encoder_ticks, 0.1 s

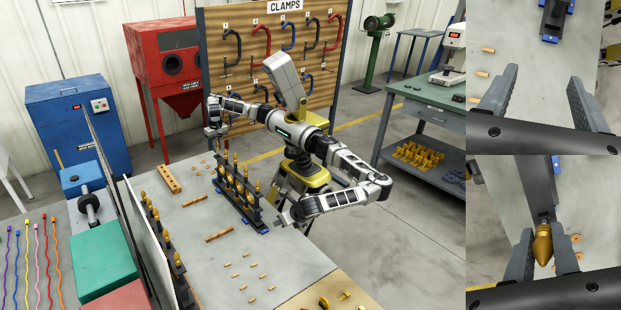R joints 103 56 -83 119 -74 102 -24, 363 -210 246, 0 0 -100, 100 -2 0, 19. L joints 94 82 -90 94 -52 87 -79, 394 347 205, -1 -61 -79, -100 2 0, 55. Torso joints 391. Base. Camera 955 956 1019, -43 -73 -53, -85 53 -4
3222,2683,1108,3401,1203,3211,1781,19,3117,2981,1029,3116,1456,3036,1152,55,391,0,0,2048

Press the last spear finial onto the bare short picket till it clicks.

3229,2685,1099,3402,1205,3205,1778,0,3117,2981,1027,3115,1457,3035,1150,55,391,0,0,2048
